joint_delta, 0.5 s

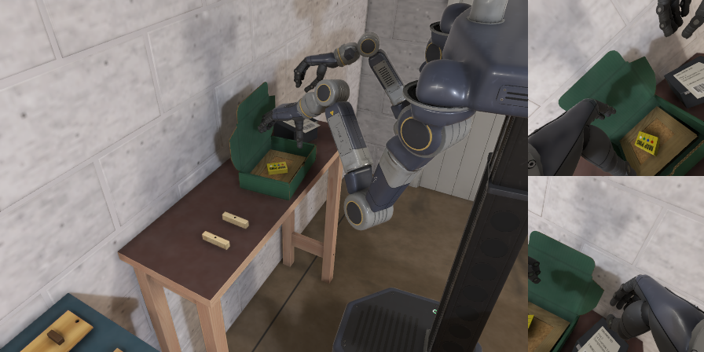R joints 50 25 -33 123 35 -81 7, 498 -233 227, 39 26 -88, 92 -1 40, 16, tips 15 32 123, 21 62 125, 4 64 125, -12 66 122, -28 68 109. L joints -28 26 -10 109 -18 -90 21, 482 -18 161, 22 -3 -97, -96 18 -22, 96, tips 15 12 123, 21 -104 125, 4 -107 125, -12 -107 122, -28 -105 102. Torso joints 620. Base. Camera 78 944 767, 36 -73 -58, -91 -42 -4

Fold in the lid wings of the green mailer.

R496490519484517546518506t499496501i500503500m500501501r500500500l500500500 L466495457526331531610500t500500500i500498499m500500500r500500500l500500501 B500500500
